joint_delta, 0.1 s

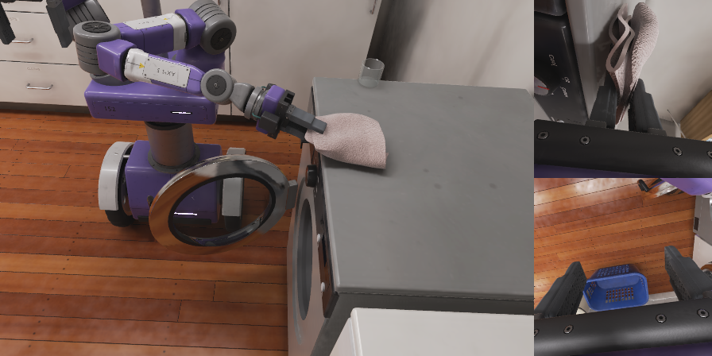R joints -31 17 -2 78 -17 95 28, 402 -88 1039, 0 0 -100, 0 100 0, 94. L joints -49 96 -104 125 -58 -10 49, 445 444 888, 33 92 -20, 7 19 98, 18. Torso joints 21. Camera 1048 329 1383, -68 2 -73, -2 100 5

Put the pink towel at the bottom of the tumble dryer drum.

L495494497501495505497491
